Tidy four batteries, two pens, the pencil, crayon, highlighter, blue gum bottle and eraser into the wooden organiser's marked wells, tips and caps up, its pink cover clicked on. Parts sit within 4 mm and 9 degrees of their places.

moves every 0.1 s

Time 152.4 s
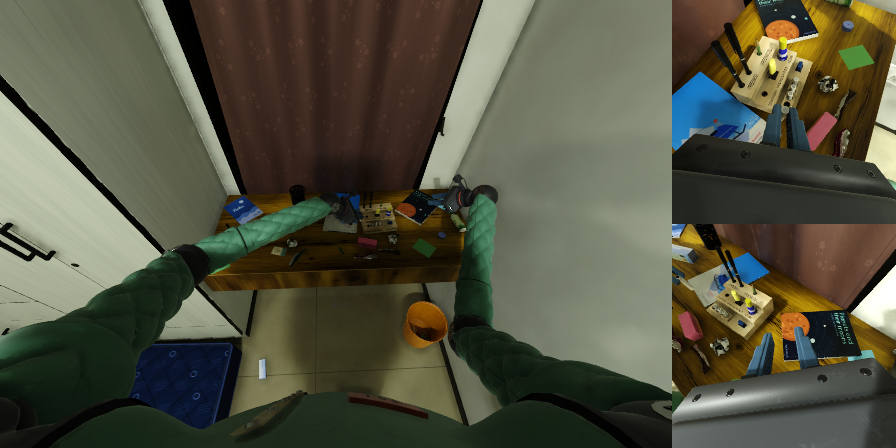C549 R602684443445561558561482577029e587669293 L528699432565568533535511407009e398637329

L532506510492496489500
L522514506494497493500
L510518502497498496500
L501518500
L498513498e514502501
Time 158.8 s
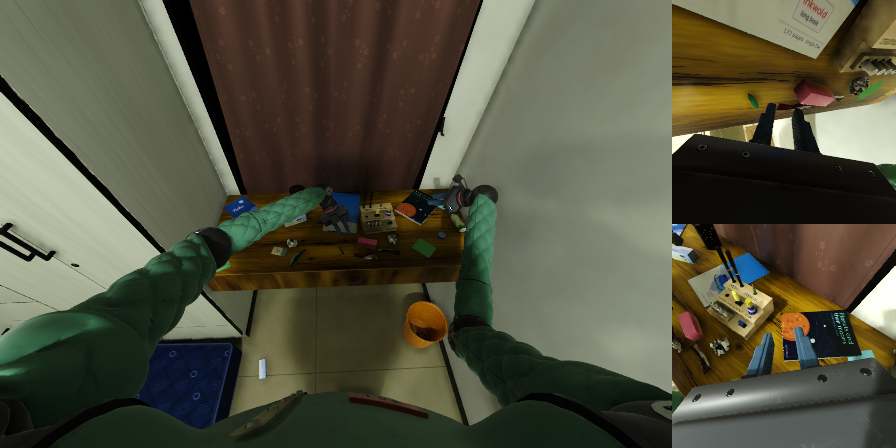C549 R602684442445561558561482577029e587669293 L508714416545580460589458518024e413630339

L490501492487492510500
L491500492487492511500
L491500493487493511500
L490500493488493512500
L490501493489493512500
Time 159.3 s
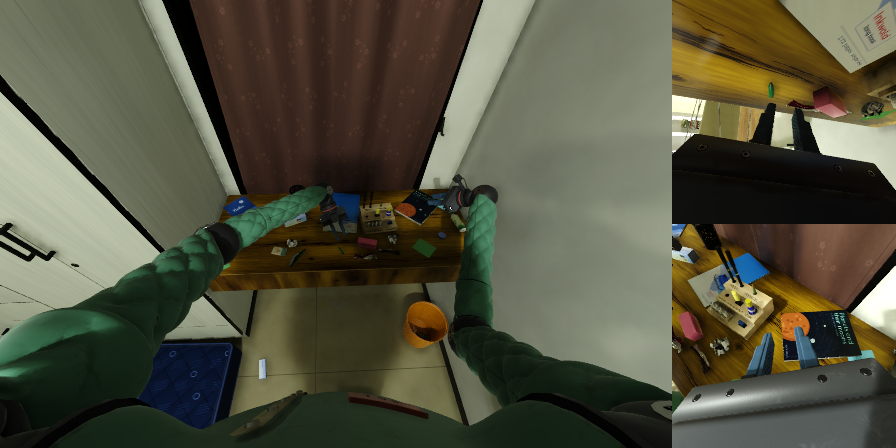C549 R602684442445561558561482577029e587669293 L503715412536577447591485539024e418629341

L492502494491494510500
L493505494492495508500
L495507496496498505500
L498507498
L499503498
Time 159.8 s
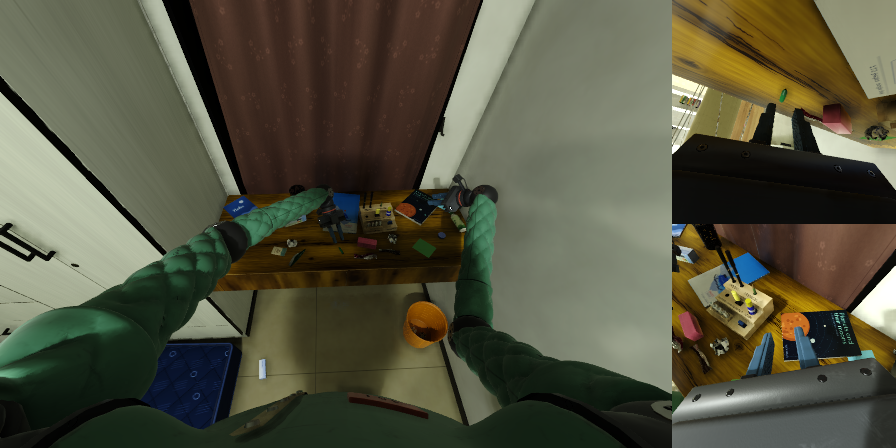C549 R602684442445561558561482577029e587669293 L501718411530574440589501546024e424628342

L499500498
hold
hold
L500502494
L502506490
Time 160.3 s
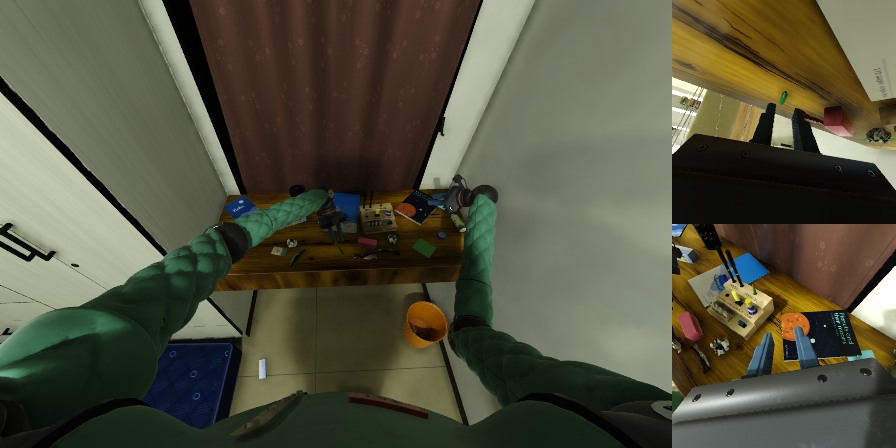C549 R602684442445561558561482577029e587669293 L501720409530575441589501545024e424629341

L503510487
L503512488500501500500
L501512490
L501508494
L500505497
